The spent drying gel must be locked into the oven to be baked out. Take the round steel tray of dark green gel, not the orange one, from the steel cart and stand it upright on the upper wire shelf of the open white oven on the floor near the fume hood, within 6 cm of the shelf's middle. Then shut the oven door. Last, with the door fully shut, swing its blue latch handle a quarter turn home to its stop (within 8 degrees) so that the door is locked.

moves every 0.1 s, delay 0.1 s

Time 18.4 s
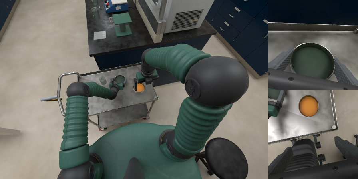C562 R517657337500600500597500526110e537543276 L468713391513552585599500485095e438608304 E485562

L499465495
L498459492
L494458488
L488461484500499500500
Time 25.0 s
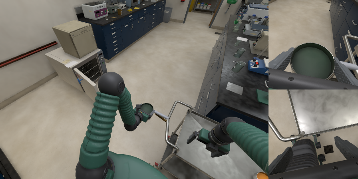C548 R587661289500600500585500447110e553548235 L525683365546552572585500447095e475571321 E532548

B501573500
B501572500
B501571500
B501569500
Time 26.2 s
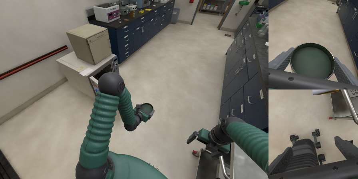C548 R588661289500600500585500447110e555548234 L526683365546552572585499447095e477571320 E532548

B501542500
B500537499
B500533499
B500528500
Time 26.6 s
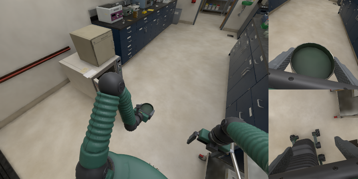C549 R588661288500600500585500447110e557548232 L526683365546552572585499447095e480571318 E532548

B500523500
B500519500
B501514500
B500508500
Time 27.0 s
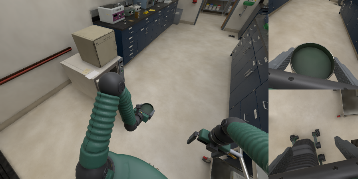C549 R588661288500600500585500447110e557548232 L526683365546552572585499447095e480571318 E532548

B500503500
hold
hold
hold
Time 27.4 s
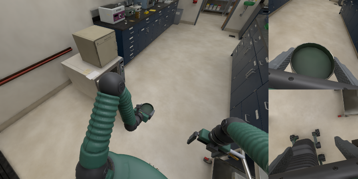C548 R588661288500600500585500447110e557548232 L526683365546552572585500447095e480571318 E532548

hold
hold
B501500500
B504500501
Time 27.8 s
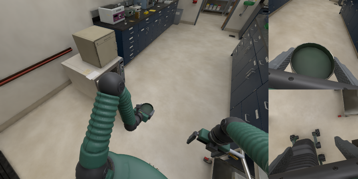C548 R587661289500600500585500447110e556548233 L526683365546552572585500447095e479571319 E532548

B510500502
B516500503
B521500504
B526500504
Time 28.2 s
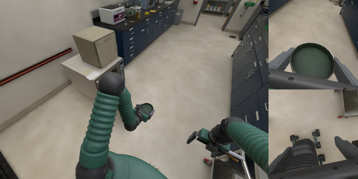C548 R588661289500600500585500447110e557548234 L526682366546552573585500447095e480571320 E532548

B531500505
L500498499 B535500507
B540500508
B545500508
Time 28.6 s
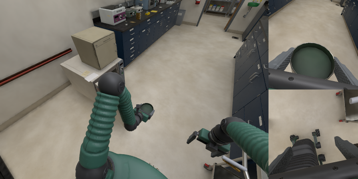C548 R588661289500600500585500447110e558548235 L526683365546552572585500447095e480571321 E532548

B550501508
B553501509
B556500510
B560500511
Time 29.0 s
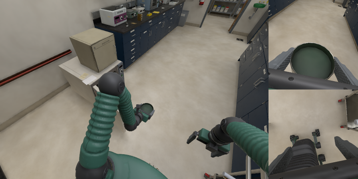C548 R587661289500600500585500447110e556548233 L526683365546552572585500447095e479571319 E532548

B563501512
B566501512
B568501512
B570501512
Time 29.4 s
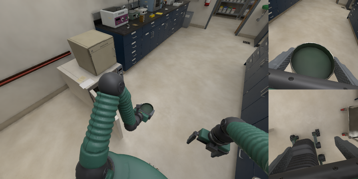C548 R587661289500600500585500447110e556548233 L526683365546552572585500447095e479571319 E532548

B571501513
B572501513
B573501513
B573501513
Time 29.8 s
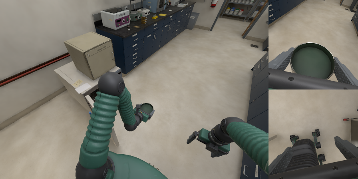C548 R587661289500600500585500447110e556548233 L526683365546552572585500447095e479571319 E532548

B573501513
B572501513
B571501513
B570501513
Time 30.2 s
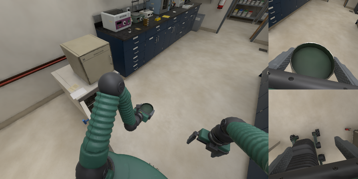C548 R587661289500600500585500447110e556548232 L526683365546552572585500447095e479571318 E532548

B568501513
B566501512
B564501511
B561501511
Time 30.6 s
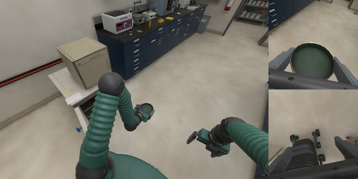C548 R587661289500600500585500447110e556548232 L525683365546552572585500447095e479571318 E532548

B557500511
B554500510
B550500509
B546501508
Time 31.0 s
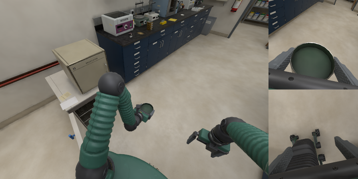C548 R587661288500600500585500447110e556548232 L526683365546552572585500447095e479571318 E532548

B542501507
B537500506
B532500506
B527500505
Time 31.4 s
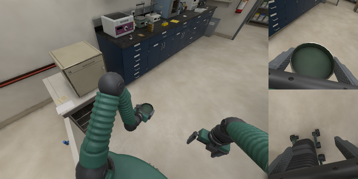C549 R587661288500600500585500447110e556548232 L525683365546552572585500447095e479571318 E532548

B522500504
B517500503
B511500502
B506500501
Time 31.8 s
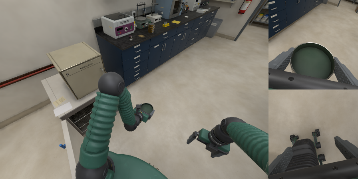C549 R587661288500600500585500447110e556548233 L525683365546552572585500447095e479571319 E532548

hold
hold
hold
hold
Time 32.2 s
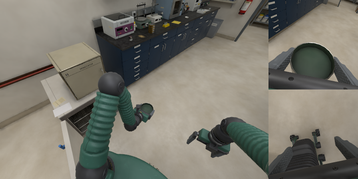C548 R587661289500600500585500447110e556548232 L526683365546552572585500447095e479571318 E532548

hold
B501500502
B505499507
B510497515
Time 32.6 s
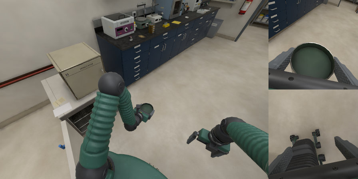C548 R587661289500600500585500447110e556548233 L526683365546552572585500447095e479571319 E532548

B516496524
B521495531
B526494538
B530493546
